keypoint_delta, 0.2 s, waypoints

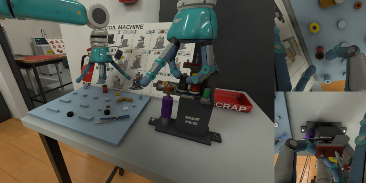R 99 86 250, 0 100 0, 41 0 -91, 17, tips 0 -15 112, 94 0 111, 0 15 112, -94 0 110. L -127 161 451, 1 100 -1, 16 -1 -99, 28, tips 0 20 111, 95 0 110, 0 -21 111, -94 0 111. Base. Head 22 24. Camera 216, 0 41 91, 100 0 0

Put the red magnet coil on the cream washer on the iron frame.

R500499501506499484494499513t500503497i494500505m500492496r506500505 L500499500499500504501500495t500499500i501500500m500500501r498500498 B500500500 E499497
